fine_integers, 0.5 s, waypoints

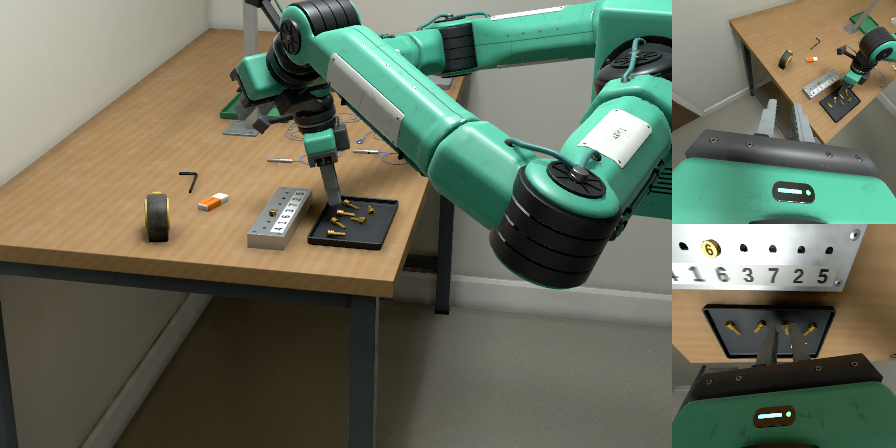R 570 -23 845, -21 -7 -97, 33 -94 -1, 19. L 547 360 1110, 60 -49 -63, -59 -80 5, 22. Camera 9 1623 1534, 29 -87 -39, -95 -32 1
56962,-2302,84503,30494,5186,-3486,1868,54707,36005,111044,24663,-7760,11445,2181

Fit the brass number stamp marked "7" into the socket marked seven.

56978,-2502,81915,30492,5189,-3494,1868,54718,35994,111037,24661,-7758,11443,2181
